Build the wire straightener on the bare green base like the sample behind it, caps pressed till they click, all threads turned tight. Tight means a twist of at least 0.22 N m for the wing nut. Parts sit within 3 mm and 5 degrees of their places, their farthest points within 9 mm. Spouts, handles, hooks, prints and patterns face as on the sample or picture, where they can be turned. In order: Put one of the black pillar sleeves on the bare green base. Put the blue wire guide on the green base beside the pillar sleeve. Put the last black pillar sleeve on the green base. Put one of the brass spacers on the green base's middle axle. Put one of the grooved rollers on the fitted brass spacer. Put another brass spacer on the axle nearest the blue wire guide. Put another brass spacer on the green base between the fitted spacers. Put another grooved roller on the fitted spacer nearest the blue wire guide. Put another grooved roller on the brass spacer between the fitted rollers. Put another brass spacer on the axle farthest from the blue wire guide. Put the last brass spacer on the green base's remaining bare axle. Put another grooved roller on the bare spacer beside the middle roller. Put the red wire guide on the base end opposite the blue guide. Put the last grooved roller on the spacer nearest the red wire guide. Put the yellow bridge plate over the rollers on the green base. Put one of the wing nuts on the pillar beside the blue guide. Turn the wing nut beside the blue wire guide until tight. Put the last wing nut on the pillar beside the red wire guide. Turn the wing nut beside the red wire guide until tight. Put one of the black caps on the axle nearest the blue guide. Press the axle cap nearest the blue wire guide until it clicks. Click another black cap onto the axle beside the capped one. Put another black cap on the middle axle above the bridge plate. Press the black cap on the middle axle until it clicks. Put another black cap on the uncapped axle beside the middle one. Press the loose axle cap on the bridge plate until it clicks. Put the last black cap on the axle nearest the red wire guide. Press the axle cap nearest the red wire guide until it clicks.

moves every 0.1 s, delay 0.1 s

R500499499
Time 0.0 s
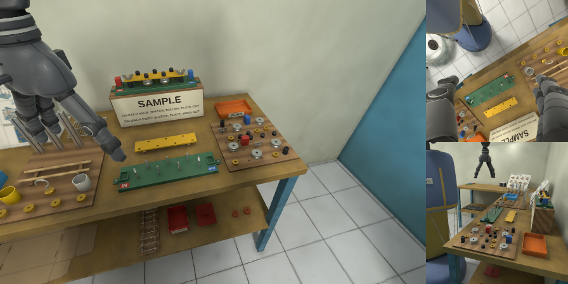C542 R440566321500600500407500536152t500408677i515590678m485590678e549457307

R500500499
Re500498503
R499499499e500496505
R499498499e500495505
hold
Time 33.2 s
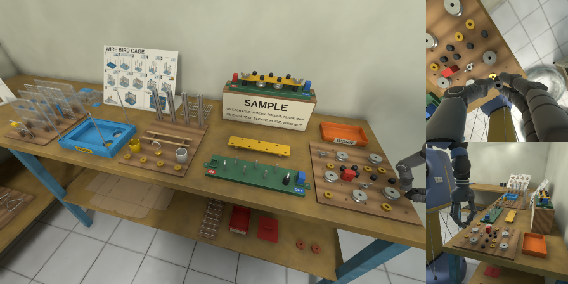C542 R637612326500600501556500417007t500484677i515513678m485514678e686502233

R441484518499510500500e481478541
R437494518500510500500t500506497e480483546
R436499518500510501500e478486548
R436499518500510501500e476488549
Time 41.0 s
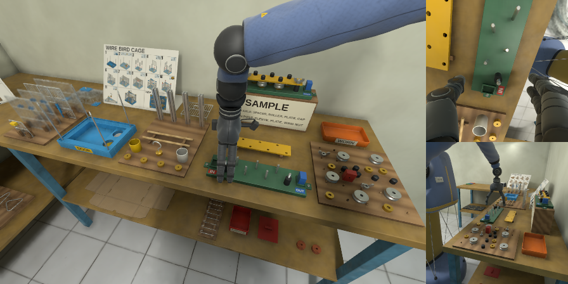C542 R517624363500600500490500401151t500412678i515586680m485586680e610495326

Rt500497499
R499498499t500503499i500497499m500497499
R503491498t500512500i500488500m500489500e504493495
R510484495t500512500i500488500m500489500
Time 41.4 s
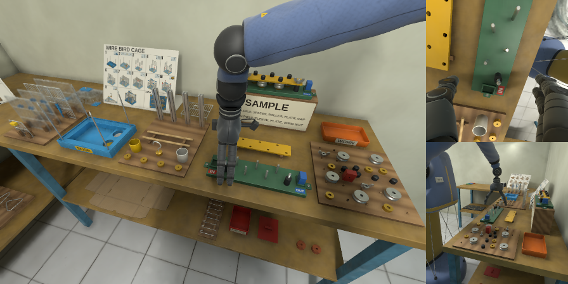C542 R517623363500600500490500401152t500411677i515587678m485587679e611494325

R522485491t500510500i500488500m500490500
R532491488t500507500i500489500m500490500
R537495488t500506500i500489500m500490500
R537497487t500506500i500489500m500490500e533498479
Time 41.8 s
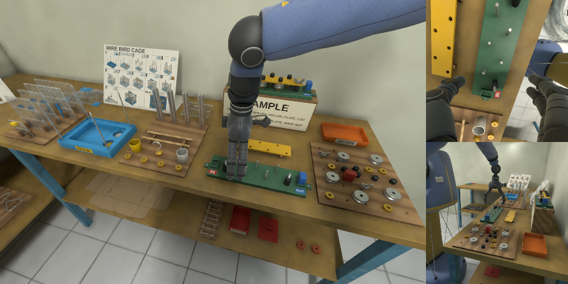C542 R530619358500600500489500401122t500425677i515569678m485571679e623491318

R536498487t500506500i500489500m500490500e532498478
R536498487t500507500i500489500m500490500e532500477
R537499486t500508500i500488500m500490500e532502477
R538499486t500508500i500488500m500490500e532502476
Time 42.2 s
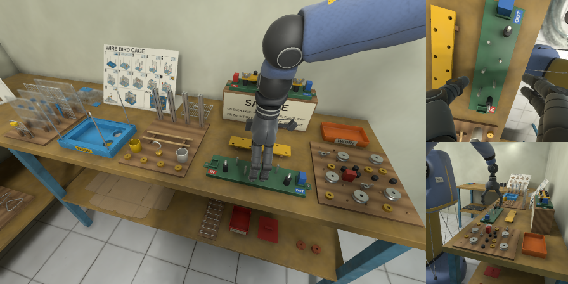C542 R544618354499600500490500401104t500432677i515558678m485560679e636490308

R537498487t500509499i500488496m500489499e532502475
R537499487t500509499i500488490m500489497e531503474
R537499487t500509500i500487484m500488492e530504473
R537499487t500509500i500488486m500487485e529504471
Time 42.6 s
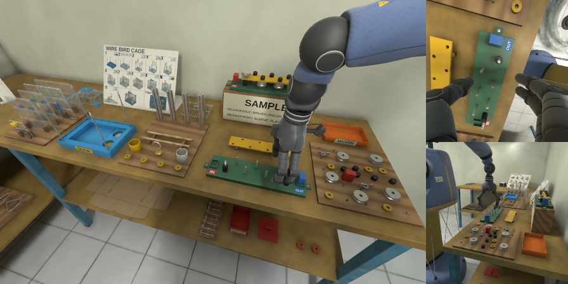C542 R563619347499600500490500401075t500444676i515539668m485545675e650491296

R537499487t500511495i500489492m500488485
R537499487t500512490i500490497m500490490
R537500487t500512485i500494499m500490496
R536501487t500512487i500494500m500494499e525507470
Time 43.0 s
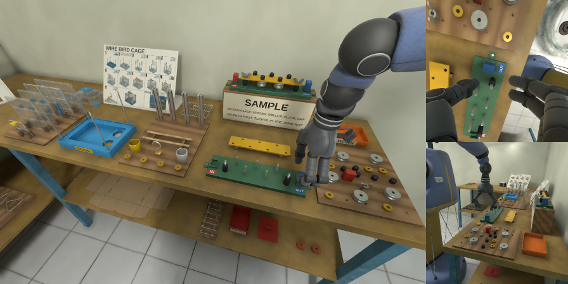C542 R577618343499600500490500401049t500458670i515527661m485532661e662494283

R535505487t500510492i500495500m500494500e525508470
R534509487t500507497m500495500e523511473
R529517489t500505499m500495500e520516481
R522524492t500505500e516519489
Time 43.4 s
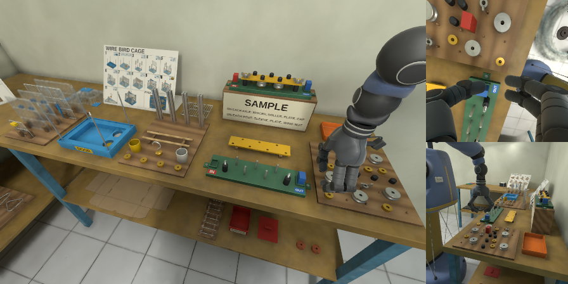C542 R592622337499600500490500401031t500470659i515522660m485524660e671498272

R511524496m500500499e511518498
R503519498t500505499i500497499m500498499e505514504
R499511499t500503500i500500499m500499500
R498505499t500503499i500497499m500497500
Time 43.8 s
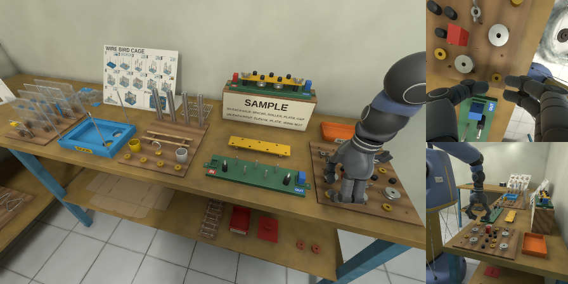C542 R597632336500600499490499401024t500475658i515521660m485522660e673503273

Rt500506497i500495498m500494498
Rt500501500i500501500m500501500
Ri500503501
R499499500
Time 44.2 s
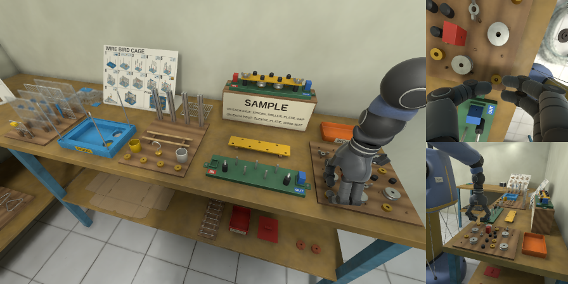C542 R597633336500600500490500401018t500479657i515519659m485519659e673504273

hold
R499501500
R500503501
R500504501
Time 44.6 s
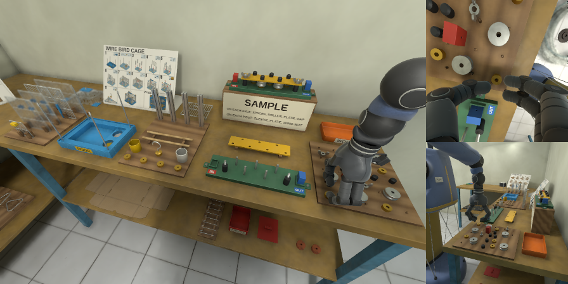C542 R597633336500600500490500401022t500477658i515522660m485522660e673504273

R500504500
R500504500
R499504500
R499504499
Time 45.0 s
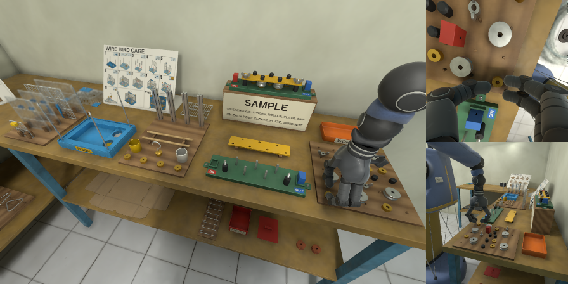C542 R598636336500600500490500401022t500477658i515522660m485522660e674506274

R499504499
R499504499
R498504499
R498504499
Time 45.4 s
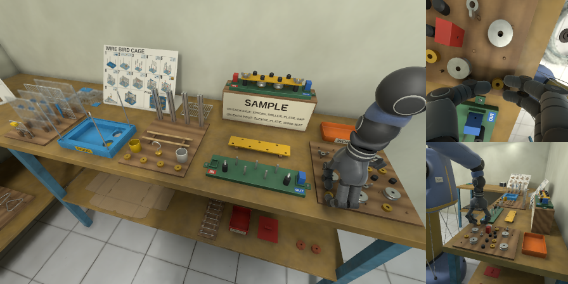C542 R598638336500600500490499401022t500477658i515522660m485522660e674507275

R499504500
R499504500
R499505500
R499505499
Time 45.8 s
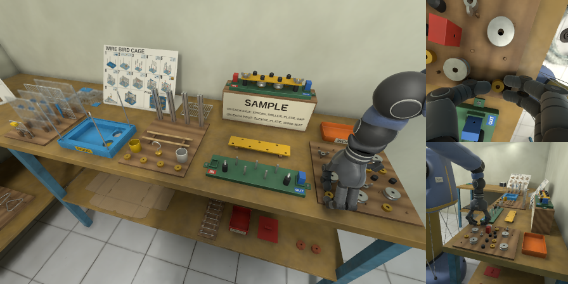C542 R598640336500600500490500401022t500477658i515522660m485522660e674509276

R499498499
Rm500500501
hold
hold
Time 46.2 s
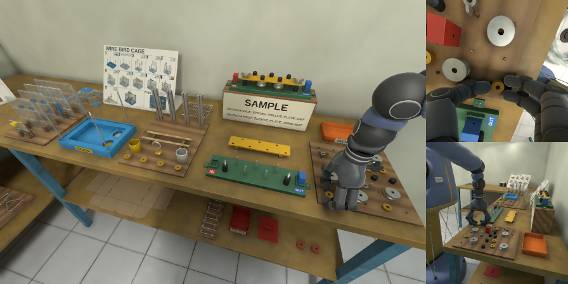C542 R598640336500600500490500401022t500477658i515522660m485522660e674509276

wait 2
R498497500
R498494500
hold
R499497499
